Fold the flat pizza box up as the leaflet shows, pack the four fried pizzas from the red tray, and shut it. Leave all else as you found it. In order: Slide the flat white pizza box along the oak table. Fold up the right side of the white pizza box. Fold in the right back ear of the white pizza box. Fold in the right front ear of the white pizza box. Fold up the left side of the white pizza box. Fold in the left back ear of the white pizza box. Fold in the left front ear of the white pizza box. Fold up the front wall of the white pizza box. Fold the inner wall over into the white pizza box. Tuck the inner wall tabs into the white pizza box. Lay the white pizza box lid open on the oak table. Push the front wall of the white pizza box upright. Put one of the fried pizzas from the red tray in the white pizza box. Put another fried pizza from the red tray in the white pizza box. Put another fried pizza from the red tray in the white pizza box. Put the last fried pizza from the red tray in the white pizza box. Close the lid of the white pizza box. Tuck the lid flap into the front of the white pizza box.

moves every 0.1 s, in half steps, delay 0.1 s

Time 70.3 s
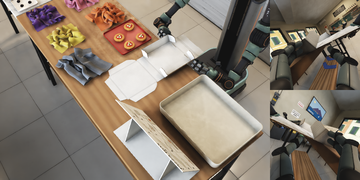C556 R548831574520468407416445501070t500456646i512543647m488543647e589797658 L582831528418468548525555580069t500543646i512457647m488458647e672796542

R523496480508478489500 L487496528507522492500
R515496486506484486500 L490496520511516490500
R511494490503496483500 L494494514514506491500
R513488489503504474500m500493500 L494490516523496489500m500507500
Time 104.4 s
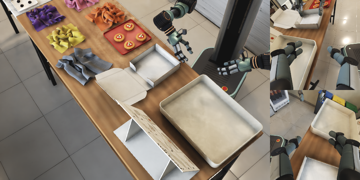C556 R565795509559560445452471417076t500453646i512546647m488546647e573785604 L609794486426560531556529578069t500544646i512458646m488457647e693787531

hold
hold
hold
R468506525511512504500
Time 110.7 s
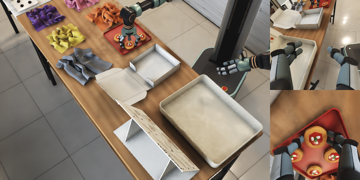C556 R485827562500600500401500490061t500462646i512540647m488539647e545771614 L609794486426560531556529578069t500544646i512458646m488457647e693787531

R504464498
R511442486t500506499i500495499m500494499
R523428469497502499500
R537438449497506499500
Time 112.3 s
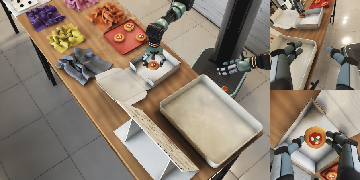C556 R521813507500600491400500506057t500463645i512538646m488537646e564760580 L609794486426560531556529578069t500544646i512458646m488457647e693787531

R511510490
R505504497497500499500
hold
hold
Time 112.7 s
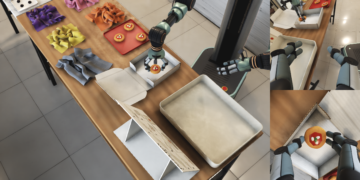C556 R523816504500599490400500507056t500464645i512537646m488537646e565758578 L609794486426560531556529578069t500544646i512458646m488457647e693787531

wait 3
R500498504
hold
R500498504
hold
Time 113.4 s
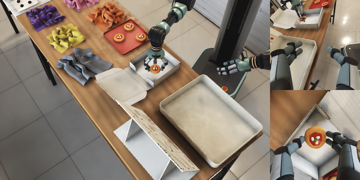C556 R523816504500599489400500507056t500464645i512537646m488537646e565759578 L609794486426560531556529578069t500544646i512458646m488457647e693787531

hold
hold
R502522504
R502546504i500495500m500495500
R502548504
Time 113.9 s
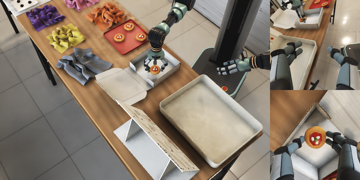C556 R523819504500599490400500507056t500464645i512537646m488537646e565759578 L609794486426560531556529578069t500544646i512458646m488457647e693787531

R501534502t500504500i500497500m500496500
R501520502t500501500i500499500m500499500
R502510504t500499500i500501500m500501500
Rt500498500i500503500m500503500
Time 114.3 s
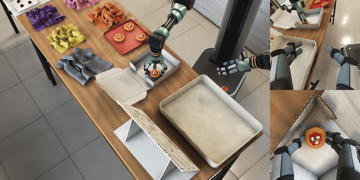C556 R522827504500599489400500507057t500463645i512537647m488537646e565757578 L609794486426560531556529578069t500544646i512458646m488457647e693787531

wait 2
Rt500497500i500503500m500504500
Ri500502500m500505500
R502498504m500505500
Rm500504500
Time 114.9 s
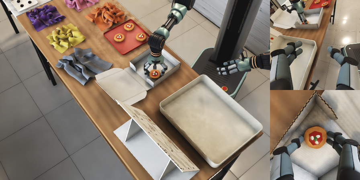C556 R523827504500599490400500507065t500459645i512541646m488542646e565757578 L609794486426560531556529578069t500544646i512458646m488457647e693787531

Rt500496500i500503500m500506500
Rm500506500
hold
hold
R502496504
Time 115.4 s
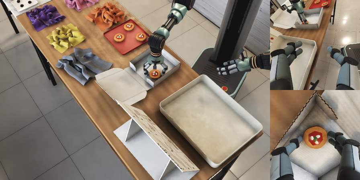C556 R523827504500599490400500507072t500456645i512543646m488547646e565757578 L609794486426560531556529578069t500544646i512458646m488457647e693787531

R502486504
R502472504m500498500
R502452504m500497500
R500438509500502500500t500499500
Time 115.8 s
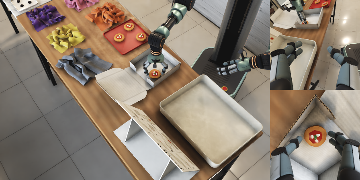C556 R523823504500599490400500507073t500455645i512544646m488547646e565758578 L609794486426560531556529578069t500544646i512458646m488457647e693787531

R494440534501504502500
R485454565503504501500i500501500
R478464588504506498500
R476476596504506498500t500499500
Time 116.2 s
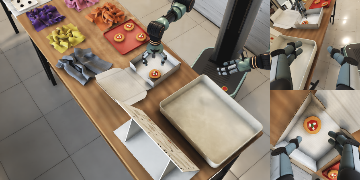C556 R520812513499600490400500509073t500455645i512544646m488545646e565765583 L609794486426560531556529578069t500544646i512458646m488457647e693787531

R474488602504506500500i500501500
R476496601506506499500t500499500i500502500m500501500
R476498603505506497500t500499500
R475500603504508498500t500499500
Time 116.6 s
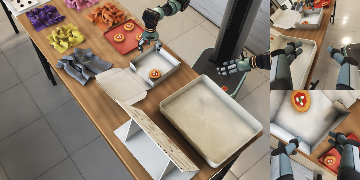C556 R514809538499600494401500515074t500454645i512545646m488545646e560777602 L609794486426560531556529578069t500544646i512458646m488457647e693787531

R475500603502508499500
R476500601502506499500t500499500
R478508588504506498500
R481516576506504499500
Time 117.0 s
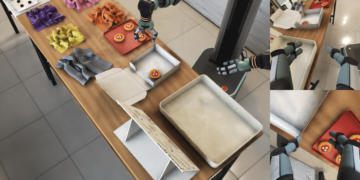C556 R509810560499600495402500520076t500453645i512546646m488546646e553780623 L609794486426560531556529578069t500544646i512458646m488457647e693787531

R484520568506504499500
R485520565504504498500t500499500i500501500m500501500
R487520560504504498500
R490516552503504501500
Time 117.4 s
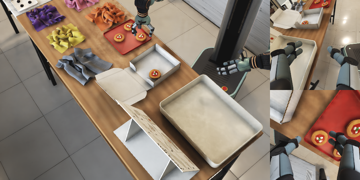C556 R505815574500600499403500523077t500452645i512546646m488546646e549779637 L609794486426560531556529578069t500544646i512458646m488457647e693787531

R493510537
R497504521500502500500
R499502512
hold
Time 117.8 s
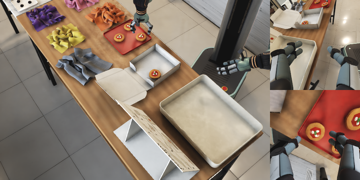C556 R504817579500600499403500524077t500452645i512546646m488546646e548778643 L609794486426560531556529578069t500544646i512458646m488457647e692787531

R501498502
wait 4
R502498499
hold
hold
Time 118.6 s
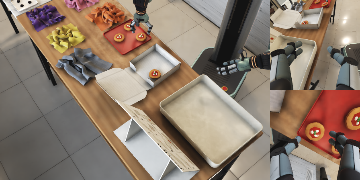C556 R503817579500600499403500524077t500452645i512546646m488546646e548778643 L609794486426560531556529578069t500544646i512458646m488457647e692787531

hold
R504520498496490500500
R505542496490482503500
R504546498492486502500
R503534501
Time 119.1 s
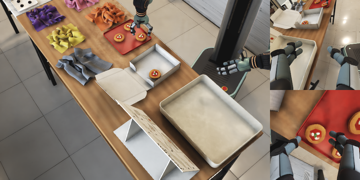C556 R504823578499600495401500516077t500452645i512546646m488546646e550779645 L609794486426560531556529578069t500544646i512458646m488457647e692787531

R503518501
hold
hold
Ri500499500m500499500
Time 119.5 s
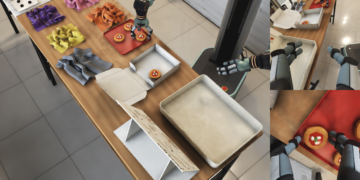C556 R504827578499600495401500515077t500452645i512546646m488546646e551780645 L609794486426560531556529578069t500544646i512458646m488457647e692787531

Rt500504500i500497500m500496500
Rt500506500i500495500m500495500
Rt500506500m500495500
Rt500505500i500496500m500496500
Rt500505500i500495500m500495500
Rt500502500i500497500m500497500
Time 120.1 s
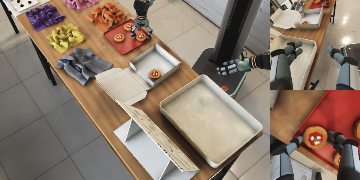C556 R504827578499600495401500515066t500459645i512541646m488542646e551780645 L609794486426560531556529578069t500544646i512458646m488457647e692787531

Rt500503500
Rt500505499i500497500m500496500
hold
Rt500506499i500495500m500494500
hold
Rm500494500
Rt500506500
R503496501
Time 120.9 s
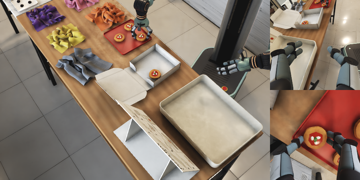C556 R504827578499600495401500515061t500461645i512539647m488540646e551780645 L609794486426560531556529578069t500544646i512458646m488457647e692787531

R503480501
R502460499
R511438481
R524428462500498500500
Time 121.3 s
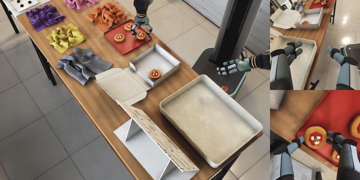C556 R504821578499600495401500515060t500462645i512538647m488539646e550779645 L609794486426560531556529578069t500544646i512458646m488457647e692787531

R537440440498498501500t500506499i500495499m500494499
R547458422496496500500
R551474413494496501500
R554484409492496502500
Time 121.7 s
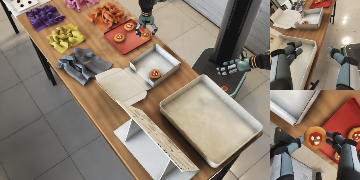C556 R512810563499600492401500513058t500462645i512537646m488538646e552781632 L609794486426560531556529578069t500544646i512458646m488457647e692787531

R555492411494496501500
R556496409496496500500
R554498409500496500500
R555500407504496500500
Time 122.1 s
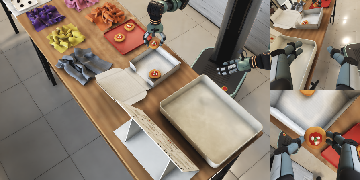C556 R525809540499599489400500510057t500463645i512537646m488538646e566784607 L609794486426560531556529578069t500544646i512458646m488457647e692787531

R555506407506496499500
R552514415504496500500
R541522433504498500500
R527524456504498500500
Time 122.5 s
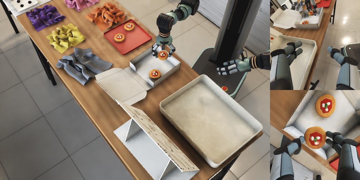C556 R535812523500600493400500507057t500463645i512537646m488538646e575779592 L609794486426560531556529578069t500544646i512458646m488457647e692787531

R515518475
R507512488
hold
R503500501498500501500
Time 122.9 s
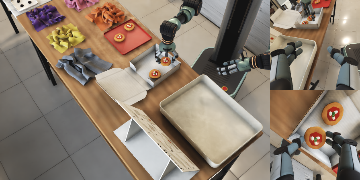C556 R538816517500600495400500507057t500463645i512536646m488537646e578776587 L609794486426560531556529578069t500544646i512458646m488457647e693787531

hold
hold
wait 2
R500498504
R498498505
